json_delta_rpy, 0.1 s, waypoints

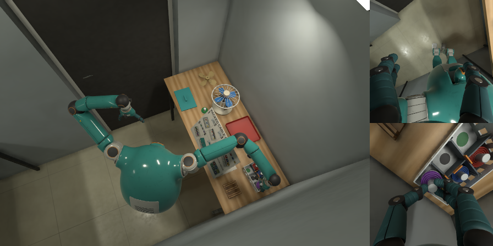R 62 -731 96, 4 -1 -100, 98 -17 4, 10, tips 0 -14 145, 12 13 146, -12 13 146. L 277 180 348, -1 0 -100, 0 -100 0, 126, tips 0 75 145, 12 -74 147, -12 -74 147. Base. Camera -266 -241 1681, 40 6 -92, 17 -99 1

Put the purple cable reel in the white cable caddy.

{"right": {"position": {"x": -0.3, "y": 0.0, "z": -21.8}, "rotation": {"roll": 0.2, "pitch": 0.0, "yaw": 0.5}, "grip": 0.00, "thumb": {"thumb_x": 0.0, "thumb_y": 10.0, "thumb_z": -4.0}, "index": {"index_x": 0.0, "index_y": -9.1, "index_z": -4.0}, "middle": {"middle_x": 0.0, "middle_y": -10.0, "middle_z": -3.1}}, "left": {"position": {"x": -0.1, "y": 0.0, "z": -0.1}, "rotation": {"roll": 0.2, "pitch": -0.3, "yaw": 0.1}}, "base": {"forward": -0.3, "left": -0.2, "turn_left": 0.0}}
